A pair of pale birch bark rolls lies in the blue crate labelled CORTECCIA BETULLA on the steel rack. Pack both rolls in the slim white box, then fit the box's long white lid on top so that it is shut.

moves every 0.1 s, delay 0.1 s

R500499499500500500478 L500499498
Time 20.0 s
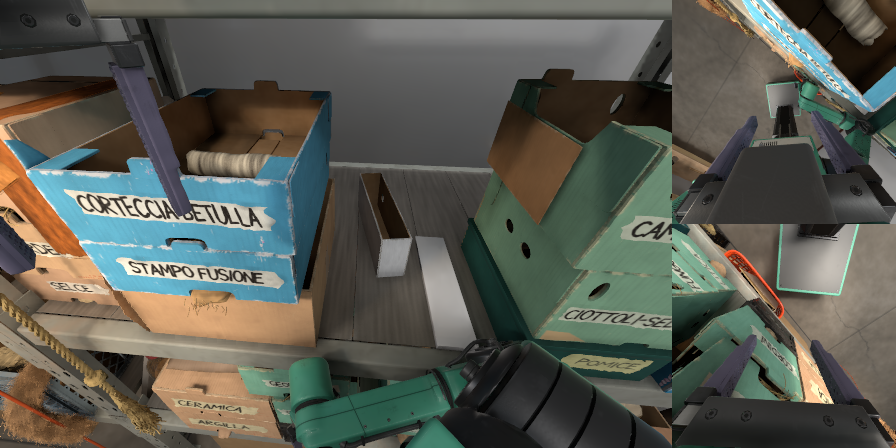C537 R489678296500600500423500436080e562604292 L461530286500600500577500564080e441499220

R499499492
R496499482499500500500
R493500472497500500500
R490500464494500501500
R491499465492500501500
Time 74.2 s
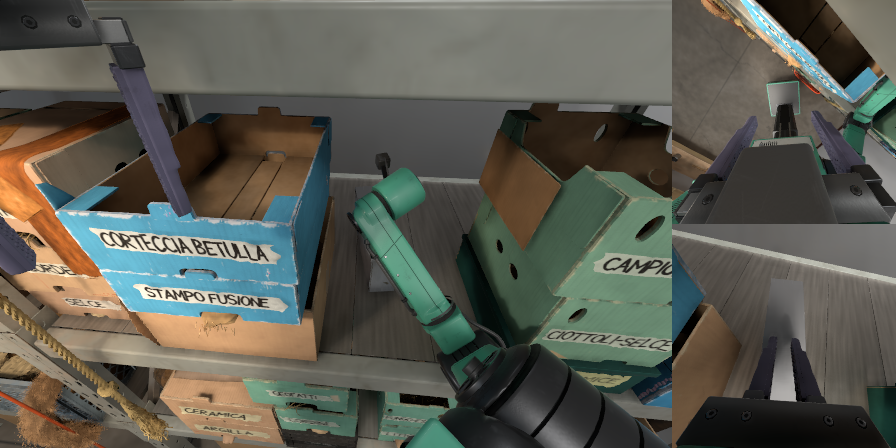C538 R524599389498568573600498504020e553606295 L461531286500600500577500564080e441499219

hold
hold
R500484501503500500540e496499505
R499470504507500500540
R497463505510500500540
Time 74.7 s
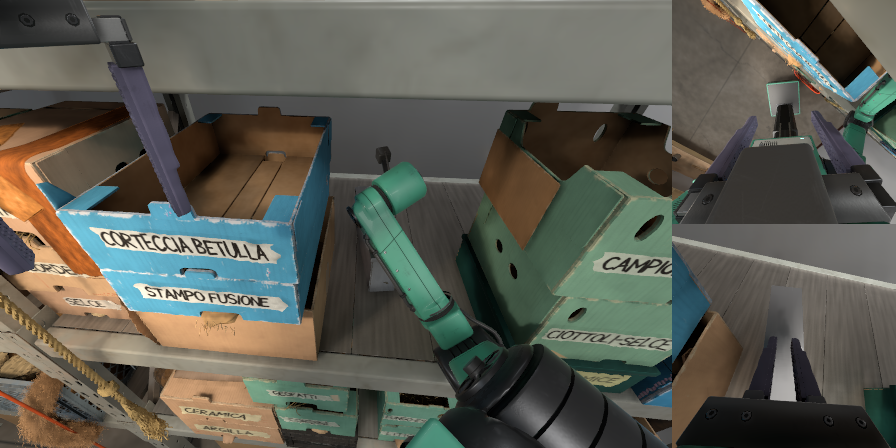C537 R524594390498565576600498504025e552605297 L461530285500600500577500564080e441499220

R496461506512500501539
R496462504513500501500
R497466502512500501500e499497504
R497475500509500501500e497499502
R498485499506499500500
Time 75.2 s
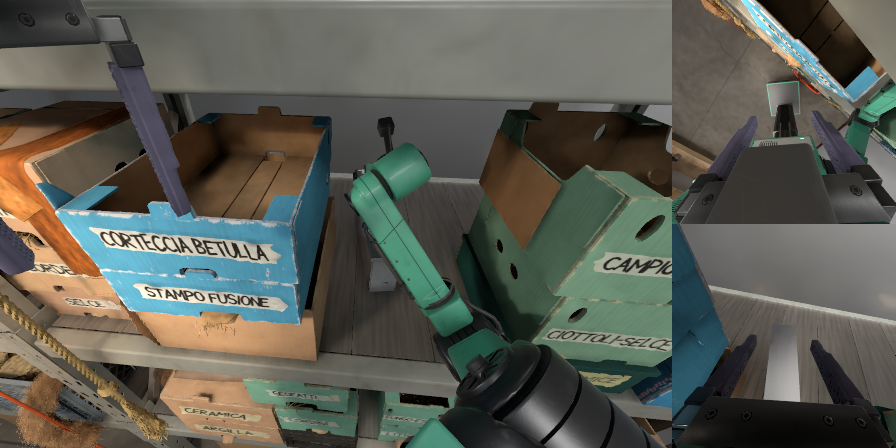C537 R522575393498548588600498504080e552602301 L461530285500600500577500564080e441499219

R499493499
hold
R500499499
hold
hold
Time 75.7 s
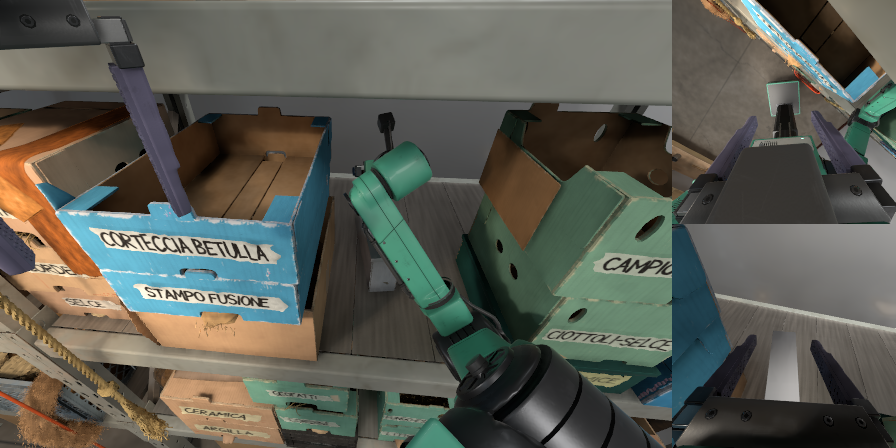C537 R522573393497545589600498504080e552602301 L461530285500600500577500564080e441499219

hold
hold
hold
hold
hold
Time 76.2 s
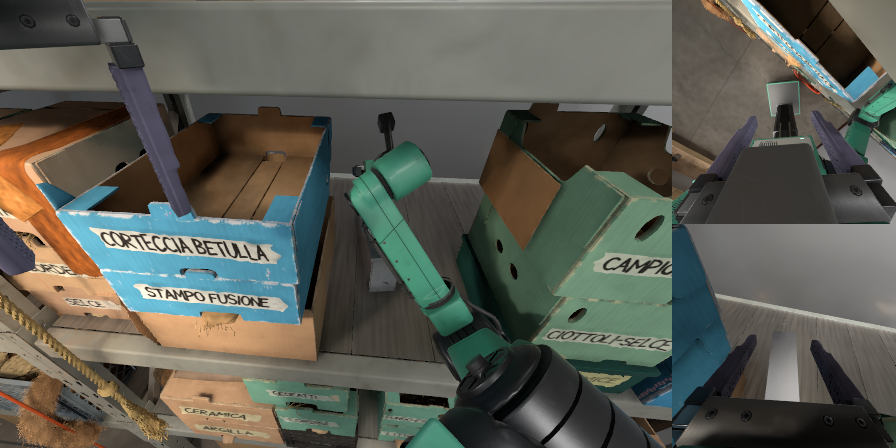C537 R522573393497545589600498504080e552602301 L461530285500600500577500564080e441499219

hold
hold
hold
hold
hold
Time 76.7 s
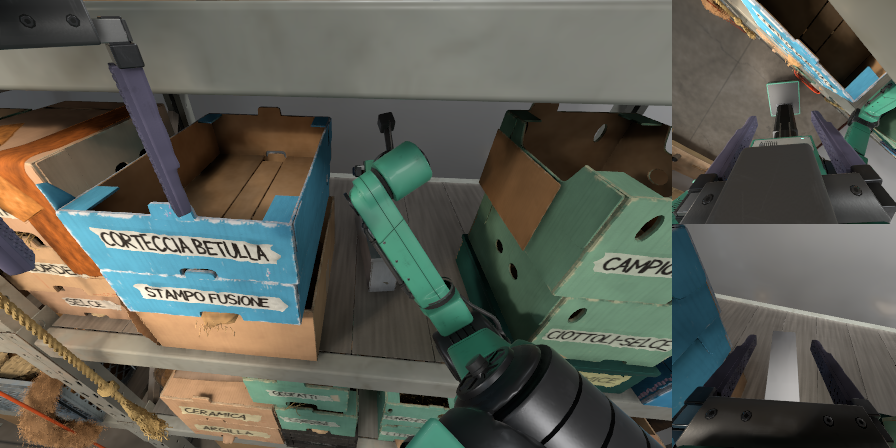C537 R522573393497545589600498504080e552602301 L461530285500600500577500564080e441499219

done
